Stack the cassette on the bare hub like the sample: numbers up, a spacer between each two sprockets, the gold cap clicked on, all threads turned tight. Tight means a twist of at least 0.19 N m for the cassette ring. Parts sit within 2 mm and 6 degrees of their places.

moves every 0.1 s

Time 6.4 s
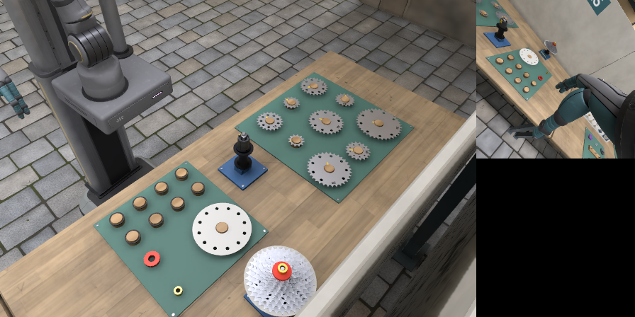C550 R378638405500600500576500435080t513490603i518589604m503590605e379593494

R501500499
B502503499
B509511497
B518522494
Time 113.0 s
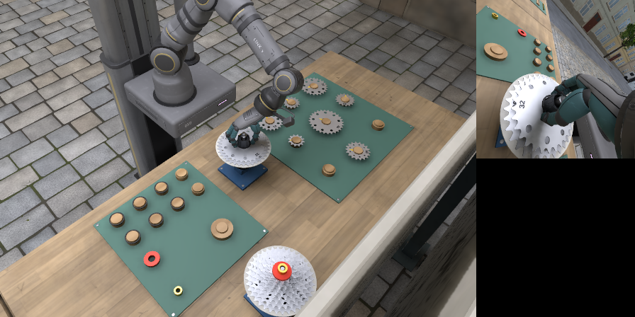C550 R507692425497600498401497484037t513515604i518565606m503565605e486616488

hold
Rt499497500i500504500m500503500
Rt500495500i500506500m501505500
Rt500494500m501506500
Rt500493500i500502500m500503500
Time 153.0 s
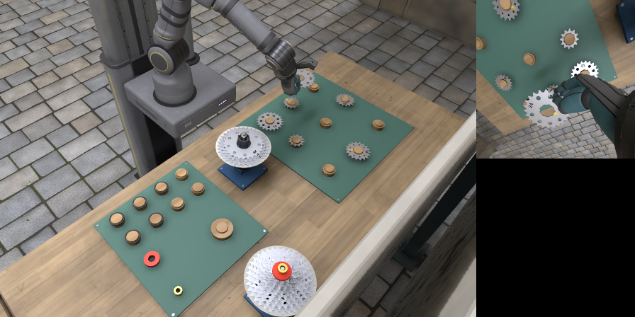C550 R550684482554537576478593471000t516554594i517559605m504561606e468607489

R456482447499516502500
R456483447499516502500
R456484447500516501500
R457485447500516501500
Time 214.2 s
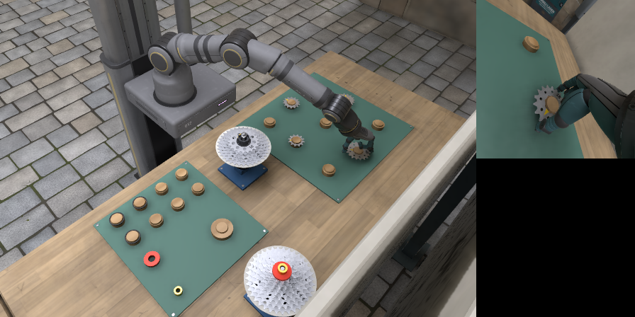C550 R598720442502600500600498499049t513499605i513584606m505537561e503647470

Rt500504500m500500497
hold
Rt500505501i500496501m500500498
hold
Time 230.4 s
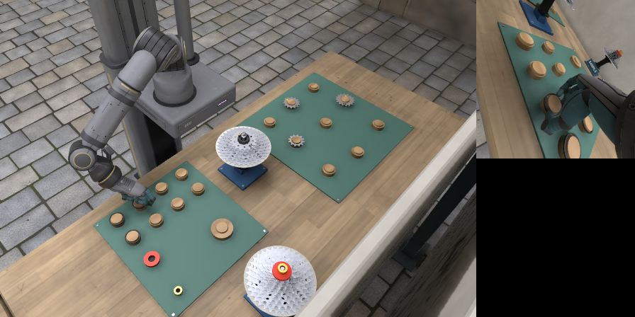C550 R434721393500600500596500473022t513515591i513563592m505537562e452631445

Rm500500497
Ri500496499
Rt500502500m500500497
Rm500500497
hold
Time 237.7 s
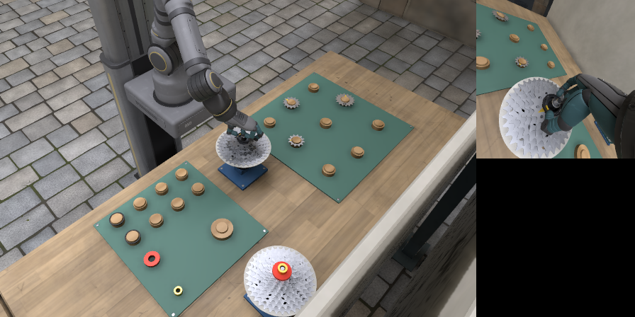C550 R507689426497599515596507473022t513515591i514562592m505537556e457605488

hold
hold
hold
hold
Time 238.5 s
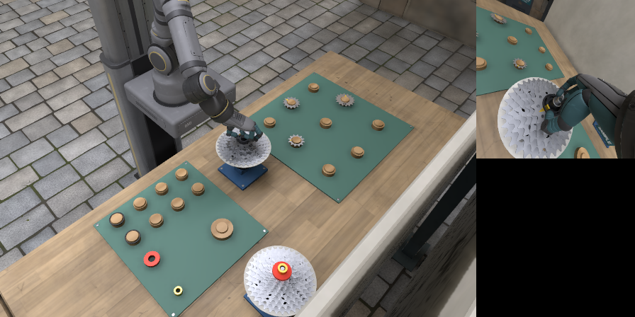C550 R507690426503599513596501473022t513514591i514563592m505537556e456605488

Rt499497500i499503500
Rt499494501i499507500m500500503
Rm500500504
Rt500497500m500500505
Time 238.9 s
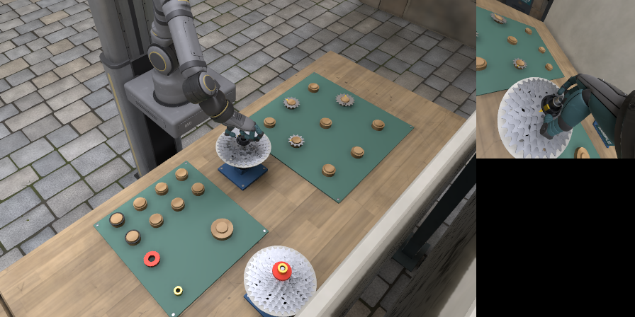C550 R507690426503599513596501473031t512509592i513569592m505537559e456605488

Rm500499503
Rm500500503
Rm500500502
Rm500501502
hold
Rm500501500
Rm500500499
R502496501
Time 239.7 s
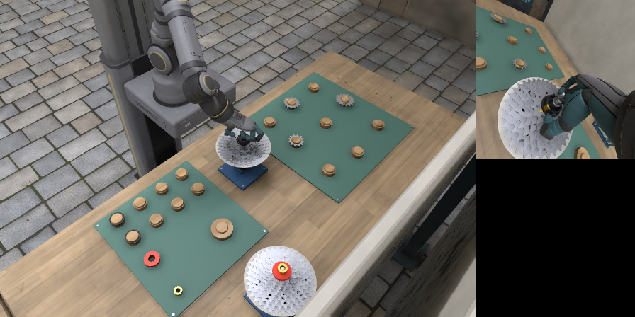C550 R507690426503599513596501473032t513509591i513570592m505537563e456605488

R505491504
R513486510500501500500
R523484519500502500500
R534485529499503500500
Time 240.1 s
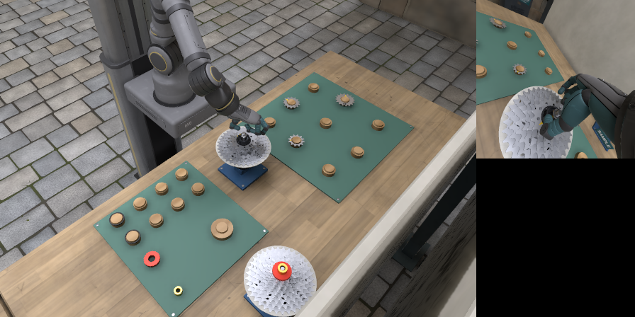C550 R512686430503599513596501471032t513509591i513570592m505537562e453604490

R544489537499505500500
R551493543498506500500
R555496546498507500500
R556499547497507500500
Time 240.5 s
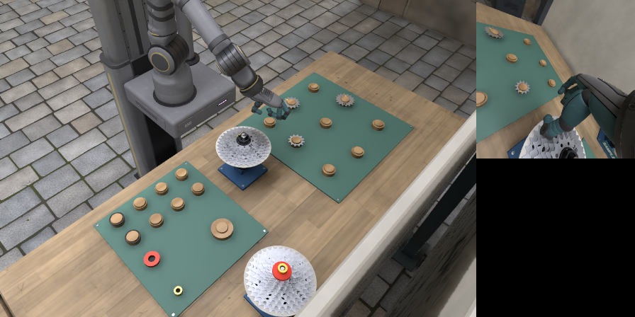C550 R528683443503599510594501465032t513509591i513570592m505537562e450604494

R556501547498507500500
R556504546498507500500
R556505546498507499500
R555507547498507499500
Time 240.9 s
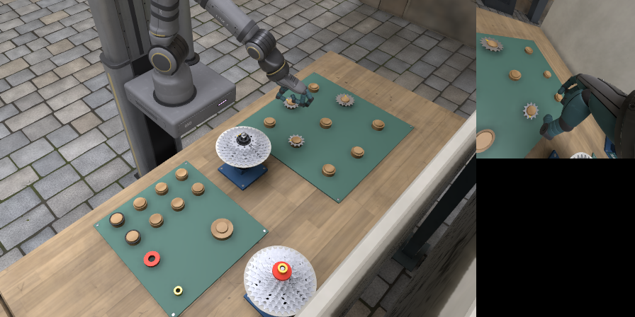C550 R546685458502600507591501458032t513509591i513570592m505537562e455604495

R555509547498507499500
R555510546498507500500
R556512546498507500500
R555514545498507500500e548516517
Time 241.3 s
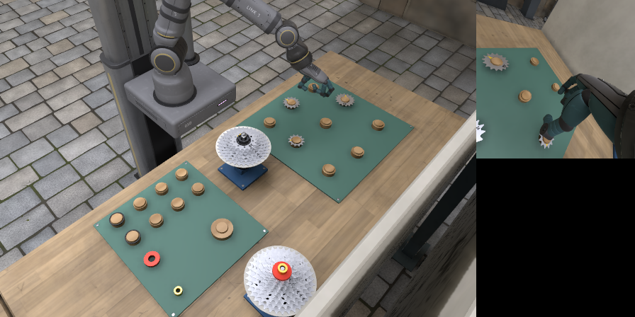C550 R565688474502600504587500452032t513509591i513570592m505537562e468607495

R554516545498507500500
R553518544498507500500
R553520543498507500500
R552524542498507500500
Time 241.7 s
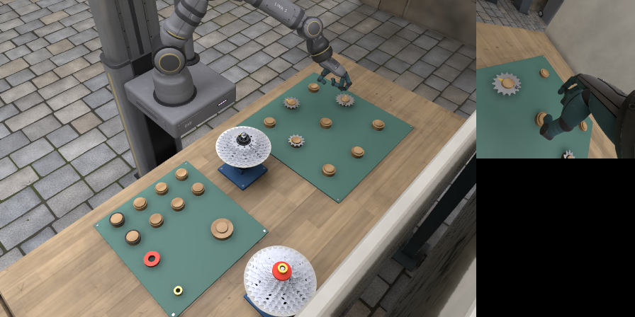C550 R582694488501600502583500445032t513509591i513570592m505537562e484614502

R550529541498507500500
R545533537498507500500
R537535531
R526533521499504500500
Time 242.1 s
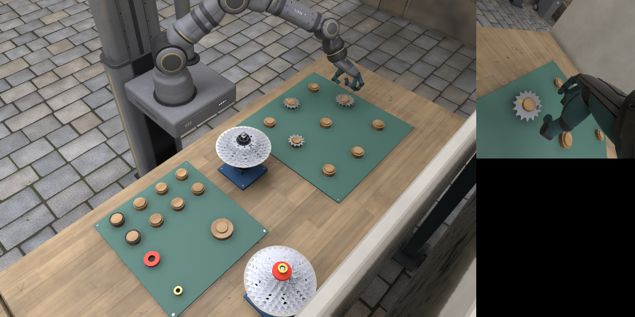C550 R596704499501600500580499439032t513509591i513570592m505537562e499629510

R515528512
R507520505
R503511501
hold
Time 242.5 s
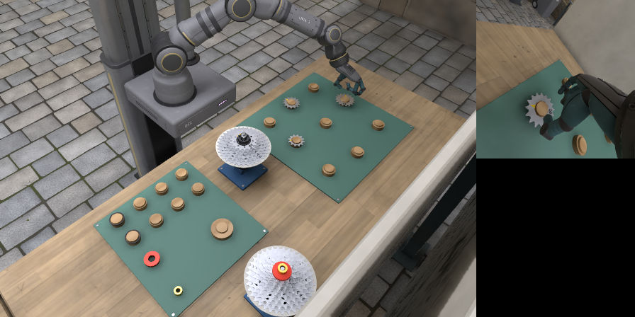C550 R600712502501600499578499438032t513509591i513570592m505537562e504636512

R500501499
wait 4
R499499499
hold
hold
R499499499
Rt501499503i500503504
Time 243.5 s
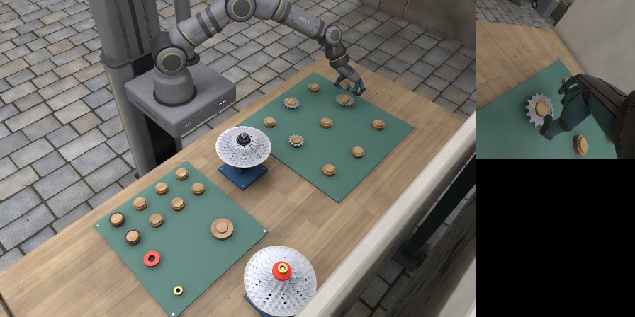C550 R600712502501600499578499438032t513509591i513570592m505537562e504636512

Rt502494509i499509510
Rt502487512i500515512
Rt498484509i500513508
Rt499487504i501509502
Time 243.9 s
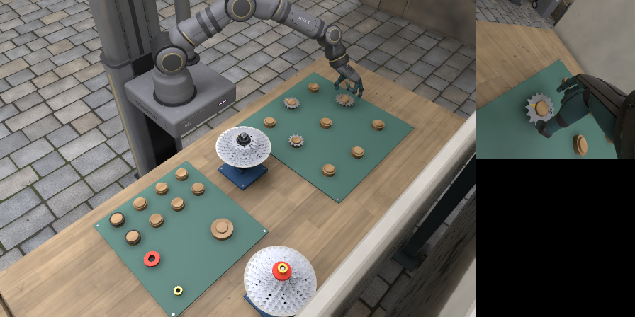C550 R600712502501600499578499438047t515500602i512583603m505537562e504636512

Ri501504500
Rt500497500
hold
hold
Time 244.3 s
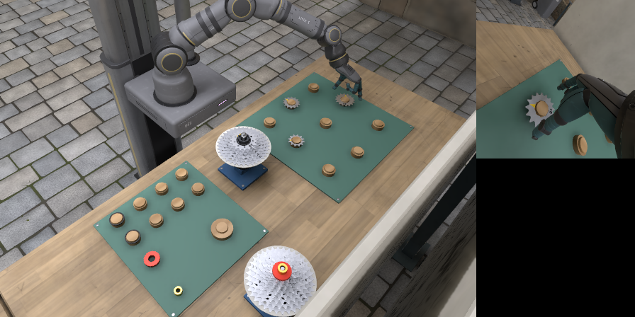C550 R600712502501600499578499438061t513490603i513589604m505537562e504636512

R499504500
R499509501
R499514501
R499516501
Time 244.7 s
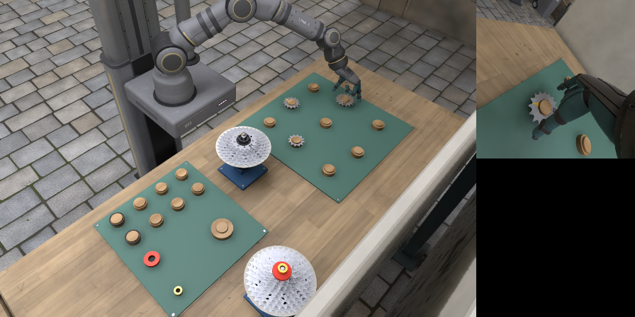C550 R599715503501600499578499438061t513490603i513589604m505537562e504637513

R499515500
R500513500
R500509500
hold
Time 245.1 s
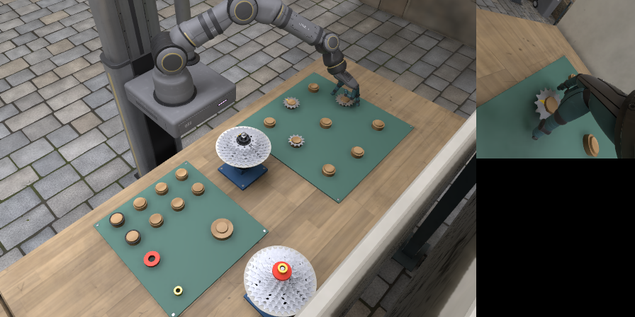C550 R600719503501600499578499438061t513490603i513589604m505537562e505639514

hold
hold
Rt500504501i500497501
Rt500510501i500492501
Rt500513501i500489501
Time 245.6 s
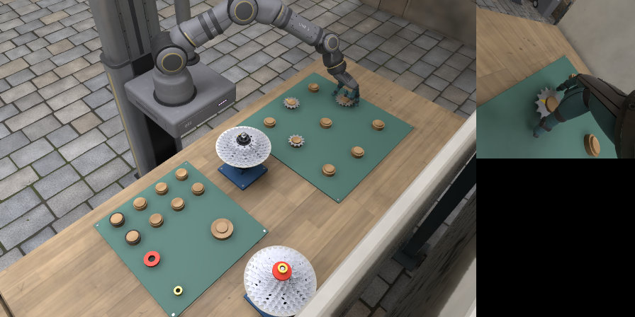C550 R599719503501600499578499438053t513494604i513584605m505537562e505640514

Ri500488501
Rt500508500i500494500
Rt500497500i500497501
Ri500495501m500500498
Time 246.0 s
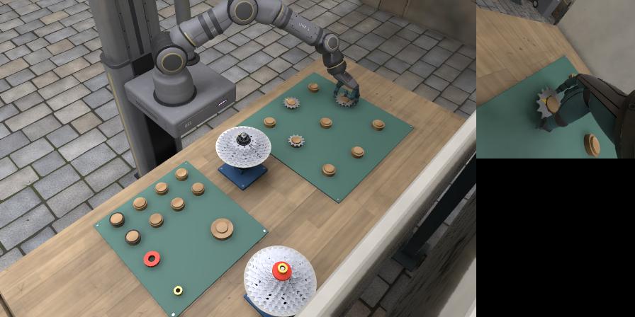C550 R600719503501600499578499438045t513500605i513578605m505537562e505640514

Rt500497500i500493500m500500497
Rt500502500
Rm500500498
Rm500500498
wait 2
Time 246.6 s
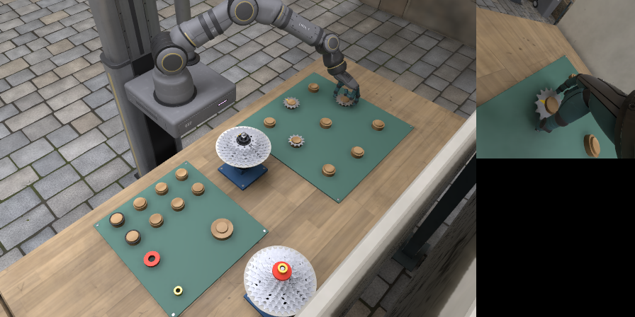C550 R600719503501600499578499438044t513499605i513576605m505537558e506640514

R499495500
R499491500
R499487500
R498485499500499500500i500494501
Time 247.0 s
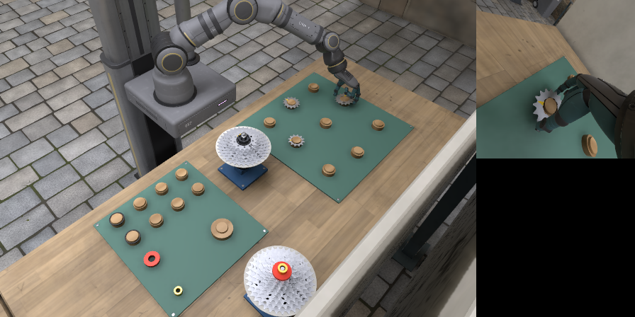C550 R600717503501600499578499438043t513500605i513573605m505537558e505639513

R497481497t500502500
R494476494500498500500t500503500i500497500
R486468488500495499500t500501499i500501499m500500505
R477463480500491500500t500501499
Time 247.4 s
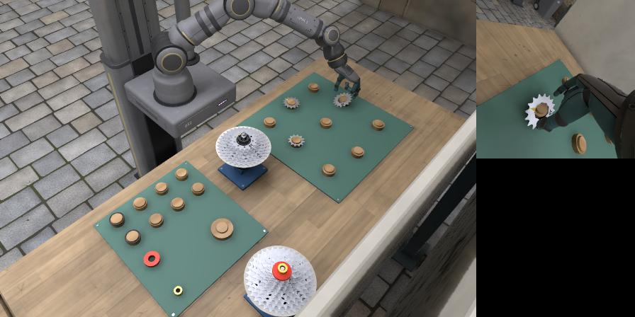C550 R598710502501600499580499440038t513502605i513570605m505537559e502633512

R466461471500488500500t500501499i500502500m500500504
R461463467500486500500t500504500
R470475475500489500500t500502500i500498500
R483486486t500503500i500496500m500500498
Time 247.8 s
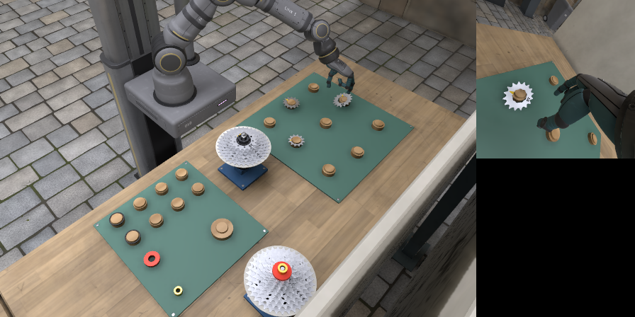C550 R587699492502600499587498452037t513505604i513571605m505537562e491619505

R494496495t499500500i500499500m500499500
Rt500502500i500502500m500500501
Rm500500501
hold
R499497499t500496500i500505500
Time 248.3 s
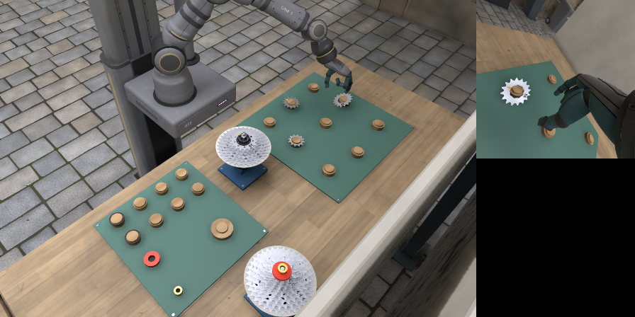C550 R586698491501600499588498453035t513506604i513572605m505537563e489618504

R499493499501503500500t500490500i500510500
R499487500502506499500t500486499i500512500
R498483500504510498500t500488499i500510499
R497481501505514498500i500507499
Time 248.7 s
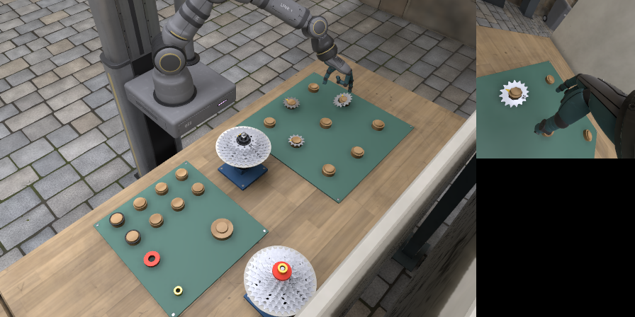C550 R585695491502600500587499450051t513496604i513583605m505537563e488617504

R495480502506518498500
R493479505506520497500
R491481508506521496500
R489486511506522495500
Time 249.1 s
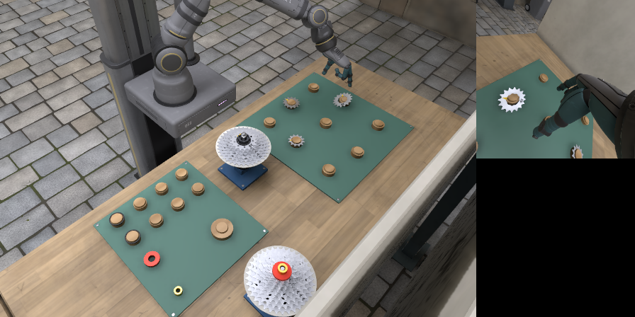C550 R584688493506600507573500432058t513491604i513588604m505537563e485615506

R490497513506522495500
R492507513506522495500
R496516511506522495500
R499520509506522495500
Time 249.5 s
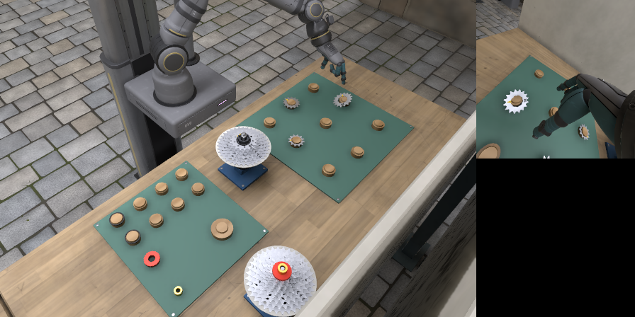C550 R581689498514598511554502416058t513491604i513588604m505537563e484616511

R502522507505522494500
R503523505504522493500
R504524504504523493500
R505524503504523493500
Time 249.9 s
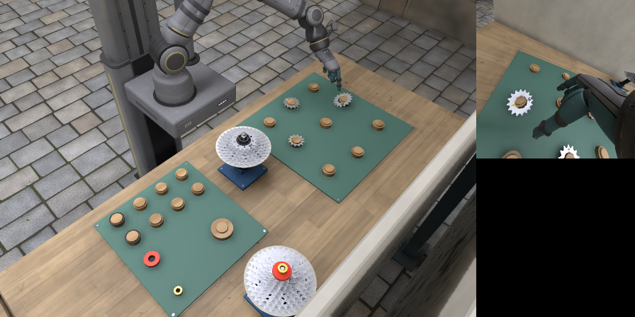C550 R583697500524596511531503405058t513491604i513588604m505537563e488620516

R506523503503523493500
R507523502503522492500
R507523502502522492500
R507522501502521492500
